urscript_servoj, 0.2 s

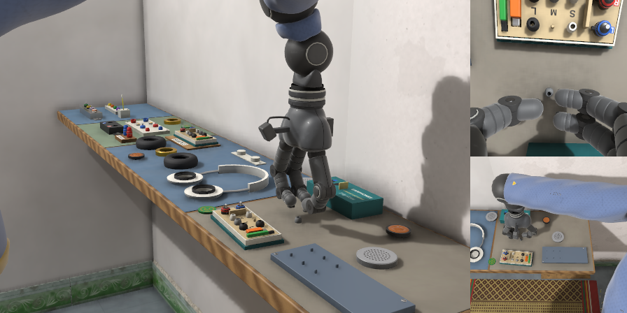R joints 116 1 -109 101 -67 22 81, 644 204 26, 0 1 -100, -34 94 1, 12, tips 0 -18 158, 15 16 159, -15 17 160. Torso joints 456. Camera 473 -696 361, 6 96 -26, 100 -6 0
servoj([2.0242, 0.0152, -1.8985, 1.7615, -1.1638, 0.3844, 1.4066])
rq_move(235)
set_thumb([0.000, -0.018, 0.158])
set_index([0.015, 0.016, 0.159])
set_middle([-0.015, 0.017, 0.160])
set_torso([0.456])

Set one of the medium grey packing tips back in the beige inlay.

servoj([2.0083, 0.0122, -1.9053, 1.7624, -1.1582, 0.3659, 1.4093])
set_thumb([0.000, -0.018, 0.159])
set_index([0.015, 0.016, 0.160])
set_middle([-0.015, 0.017, 0.161])
